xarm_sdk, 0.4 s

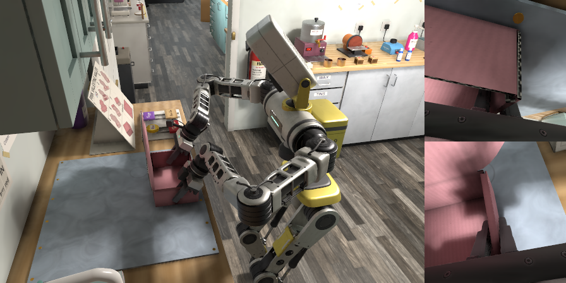R 486 -126 33, 59 1 -81, 1 -100 -1, 14. L 484 95 32, 59 -1 -81, 0 100 -1, 14. Base. Camera 537 993 842, -16 -82 -55, -98 19 1
right.set_servo_cartesian([486.3, -125.9, 32.8, -179.1, -36.3, -0.1])
right.set_gripper_position(107)
left.set_servo_cartesian([484.1, 95.1, 32.1, -179.2, 36.2, -179.3])
left.set_gripper_position(108)
base.move(0.0, 0.0, 0.0)

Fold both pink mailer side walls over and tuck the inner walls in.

right.set_servo_cartesian([486.6, -127.7, 31.9, -180.3, -36.1, 0.5])
right.set_gripper_position(32)
left.set_servo_cartesian([484.6, 97.2, 31.0, -180.2, 36.0, -179.8])
left.set_gripper_position(31)
